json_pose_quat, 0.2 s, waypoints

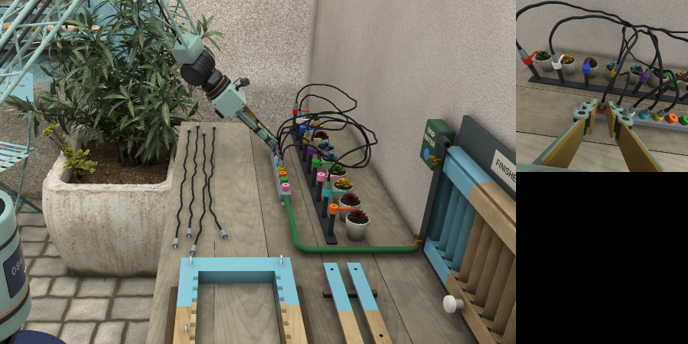R 848 411 72, 71 0 -70, 1 -100 1, 23. Base. Camera 659 -1165 756, 9 89 -45, 100 -7 5
{"arm": {"position": [0.848, 0.411, 0.072], "rotation": [0.001, 0.923, 0.004, 0.386], "gripper": 0.023}, "base": [0.000, 0.000, 0.000]}

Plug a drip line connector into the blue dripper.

{"arm": {"position": [0.847, 0.411, 0.073], "rotation": [0.002, 0.923, 0.005, 0.384]}, "base": [-0.001, 0.000, 0.000]}
